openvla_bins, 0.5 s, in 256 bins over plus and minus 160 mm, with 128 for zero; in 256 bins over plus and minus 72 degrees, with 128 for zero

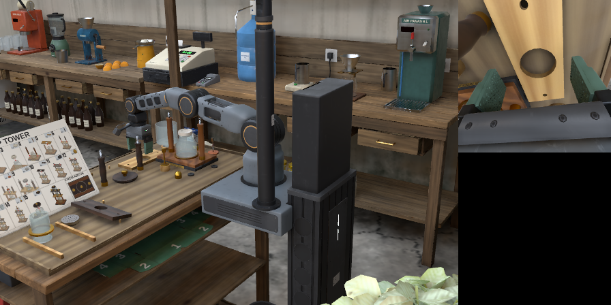R -370 -18 2293, 3 94 34, -77 -19 60, 90. Base. Camera 833, -4 -94 -34

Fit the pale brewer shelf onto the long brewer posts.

126 131 128 128 127 128 254 128 128 128
